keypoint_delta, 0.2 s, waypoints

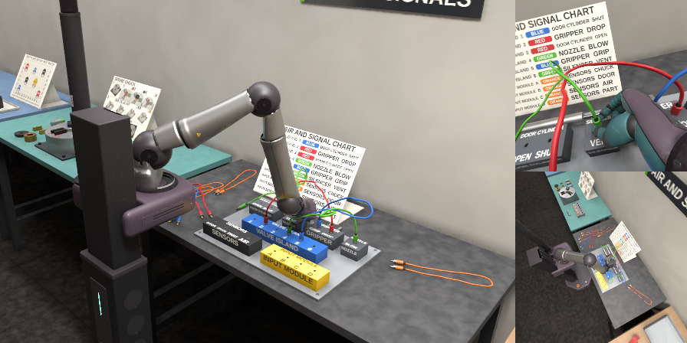R 155 844 1587, -29 69 67, 92 0 40, 1, tips 17 35 124, 16 58 126, 7 45 63, -10 43 55, -22 42 51. Base. Camera 1726, 1 40 92, 100 -2 0

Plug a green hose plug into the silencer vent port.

R496513497503500502495500498t502532485i507466482m500500500r500500500l501500501 B500500500
